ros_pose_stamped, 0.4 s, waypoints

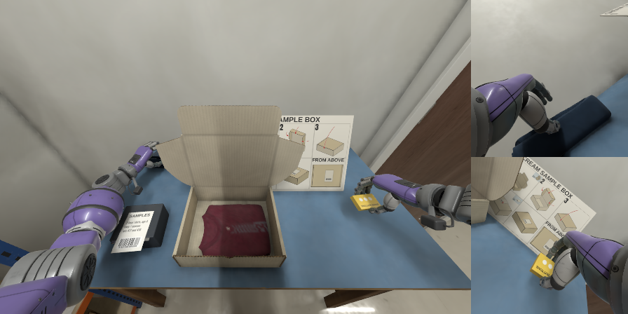R 398 -432 120, 17 1 -98, 98 8 17, 39, tips 14 18 124, 21 73 126, 3 73 125, -12 72 122. L 725 259 82, 71 -36 -60, -54 27 -80, 47, tips 15 -16 125, 21 -78 126, 4 -78 125, -12 -78 121. Base. Head -6 41. Camera 166 -9 532, 75 -8 -66, -10 -99 0
right_pose: {position: {x: 0.3975, y: -0.4322, z: 0.1201}, orientation: {x: 0.677, y: 0.731, z: 0.064, w: 0.060}}
right_gripper: {position: 0.0395}
right_thumb: {thumb_x: 0.0145, thumb_y: 0.0183, thumb_z: 0.1244}
right_index: {index_x: 0.0214, index_y: 0.0730, index_z: 0.1259}
right_middle: {middle_x: 0.0033, middle_y: 0.0726, middle_z: 0.1254}
right_ring: {ring_x: -0.0125, ring_y: 0.0725, ring_z: 0.1215}
left_pose: {position: {x: 0.7252, y: 0.2594, z: 0.0822}, orientation: {x: -0.467, y: 0.763, z: -0.380, w: 0.235}}
left_gripper: {position: 0.0465}
left_thumb: {thumb_x: 0.0152, thumb_y: -0.0163, thumb_z: 0.1246}
left_index: {index_x: 0.0210, index_y: -0.0778, index_z: 0.1256}
left_middle: {middle_x: 0.0035, middle_y: -0.0778, middle_z: 0.1255}
left_ring: {ring_x: -0.0125, ring_y: -0.0783, ring_z: 0.1214}
base: {forward: 0.0000, left: 0.0000, turn_left: 0.000}
head: {pan: -0.105, tilt: 0.714}

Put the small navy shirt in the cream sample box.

right_gripper: {position: 0.0245}
right_thumb: {thumb_x: 0.0153, thumb_y: 0.0362, thumb_z: 0.1212}
right_index: {index_x: 0.0209, index_y: 0.0634, index_z: 0.1235}
right_middle: {middle_x: 0.0035, middle_y: 0.0657, middle_z: 0.1234}
right_ring: {ring_x: -0.0124, ring_y: 0.0708, ring_z: 0.1212}
left_pose: {position: {x: 0.7247, y: 0.2598, z: 0.0720}, orientation: {x: -0.489, y: 0.790, z: -0.315, w: 0.196}}
left_gripper: {position: 0.0314}
left_thumb: {thumb_x: 0.0152, thumb_y: -0.0235, thumb_z: 0.1246}
left_index: {index_x: 0.0209, index_y: -0.0681, index_z: 0.1256}
left_middle: {middle_x: 0.0036, middle_y: -0.0690, middle_z: 0.1255}
left_ring: {ring_x: -0.0125, ring_y: -0.0697, ring_z: 0.1215}
head: {pan: -0.102, tilt: 0.714}
